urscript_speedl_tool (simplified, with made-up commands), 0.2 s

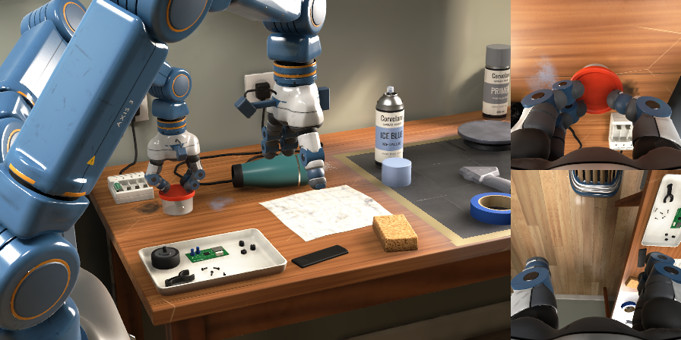R 45 416 1152, 0 100 0, -34 0 94, 115, tips 0 -72 116, 15 70 117, -15 70 117. L -191 649 1676, 0 100 1, -93 0 -36, 25, tips 0 25 111, 16 -23 114, -15 -23 114. Camera 712, -1 35 94, 100 3 0

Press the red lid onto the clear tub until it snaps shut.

right: speedl(in_tool([0.000, 0.000, 0.000, 0.00, 0.00, 0.00]), a=5)
right: rq_move(0)
right: set_thumb([0.000, 0.000, 0.000])
right: set_index([0.000, 0.000, 0.000])
right: set_middle([0.000, 0.000, 0.000])
left: speedl(in_tool([-0.002, 0.002, -0.078, 0.00, 0.00, 0.00]), a=5)
left: rq_move(173)
left: set_thumb([0.000, 0.000, 0.000])
left: set_index([0.000, 0.000, 0.000])
left: set_middle([0.000, 0.000, 0.000])
